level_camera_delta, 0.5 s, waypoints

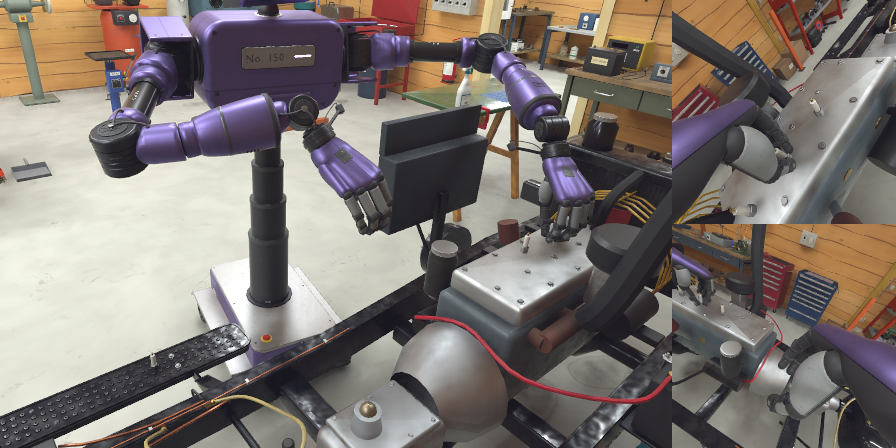R 122 658 1291, 24 95 19, 69 -3 -72, 66, tips 26 36 218, 37 128 220, 7 128 219, -22 129 212, -48 132 191. L 727 779 1447, -1 100 0, -25 0 97, 10, tips 27 -65 217, 36 -101 219, 7 -100 219, -22 -96 213, -48 -100 191. Camera 1677, 2 47 88, 100 -5 0

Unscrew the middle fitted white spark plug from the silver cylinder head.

R500500500500500500501t500499500i500499500m500500500l500500500 L500498496500457499490t502479492i499510496m501507497r500500500l500500500
